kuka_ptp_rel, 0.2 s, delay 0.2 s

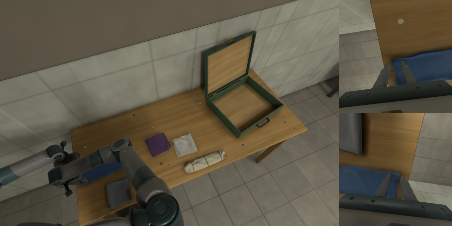R joints 61 -9 -94 83 55 -90 94, 473 192 32, 11 -3 -99, 1 100 -3, 36. L joints 77 37 -108 99 76 -66 -114, 570 199 32, -2 -3 -100, 0 -100 3, 39. Torso joints 807. Base. Camera 37 -265 1168, 51 -17 -84, -36 -93 -4

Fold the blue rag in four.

R: PTP_REL {A1 -0.22, A2 -0.08, A3 -0.08, A4 -0.35, A5 -0.19, A6 0.22, A7 -0.16}
L: PTP_REL {A1 -0.24, A2 -0.06, A3 -0.04, A4 -0.16, A5 -0.18, A6 0.17, A7 0.00}
